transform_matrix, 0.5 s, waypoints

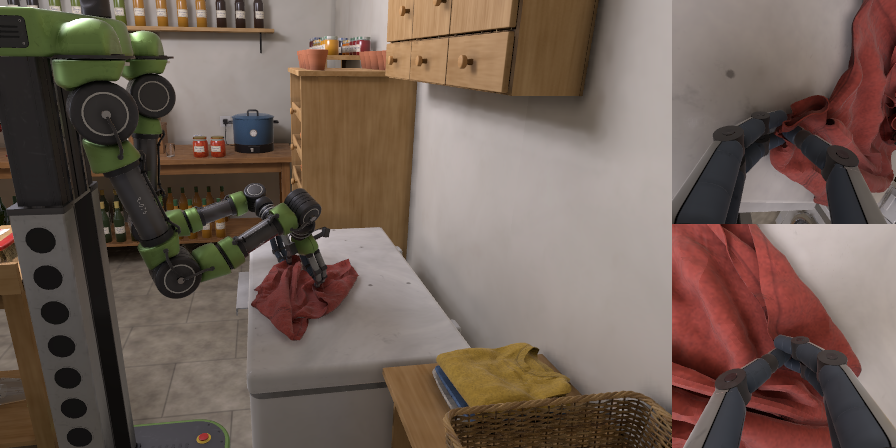R 527 -15 899, 34 -9 -94, 43 -87 23, 0, tips 0 -1 145, 12 -1 146, -12 6 147. L 451 191 876, 29 -32 -90, 43 -80 42, 0, tips 0 6 145, 12 -6 147, -12 -4 146. Base. Camera 391 -1235 1484, 14 94 -32, 99 -15 1
right matrix: 0.838 0.430 0.336 0.527 0.482 -0.872 -0.086 -0.015 0.257 0.234 -0.938 0.899; gripper: 0.000; thumb: 0.000 -0.001 0.145; index: 0.012 -0.001 0.146; middle: -0.012 0.006 0.147
left matrix: 0.858 0.427 0.285 0.451 0.505 -0.801 -0.321 0.191 0.091 0.420 -0.903 0.876; gripper: 0.000; thumb: 0.000 0.006 0.145; index: 0.012 -0.006 0.147; middle: -0.012 -0.004 0.146
base: 0.000 0.000 0.000

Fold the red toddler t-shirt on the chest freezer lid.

right matrix: 0.839 0.430 0.335 0.532 0.479 -0.874 -0.078 -0.020 0.259 0.226 -0.939 0.906; thumb: 0.000 0.026 0.127; index: 0.012 -0.022 0.133; middle: -0.012 -0.017 0.135
left matrix: 0.858 0.427 0.285 0.451 0.505 -0.801 -0.321 0.191 0.091 0.419 -0.903 0.876; thumb: 0.000 -0.023 0.127; index: 0.012 0.018 0.135; middle: -0.012 0.018 0.135
